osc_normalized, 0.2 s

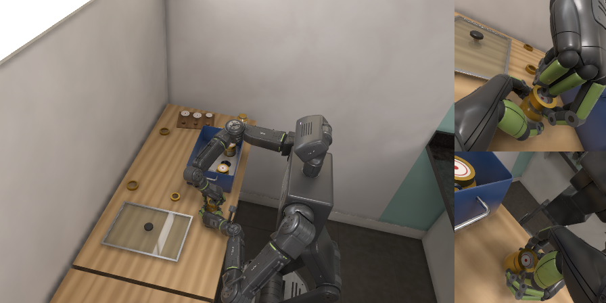R 394 -39 83, 6 1 -100, -96 -29 -6, 39, tips 15 20 124, 24 75 125, 6 74 125, -10 43 56, -22 42 51. L 396 -39 34, 19 -88 -44, -98 -21 0, 44, tips 16 -14 125, 24 -73 125, 6 -74 125, -10 -42 56, -22 -41 51. Base. Camera 223 968 1348, 9 -73 -68, -97 -21 9

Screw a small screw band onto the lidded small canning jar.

[-0.003, 0.004, -0.021, -0.023, 0.067, 0.000, 0.49, 0.000, 0.000, 0.000, 0.000, 0.000, 0.000, 0.000, 0.000, 0.000, 0.000, 0.000, 0.000, 0.000, 0.000, 0.000, 0.002, 0.003, -0.001, 0.000, 0.000, 0.000, 0.40, 0.000, 0.000, 0.000, 0.000, 0.000, 0.000, 0.000, 0.000, 0.000, 0.000, 0.000, 0.000, 0.000, 0.000, 0.000, 0.000, 0.000, 0.000]
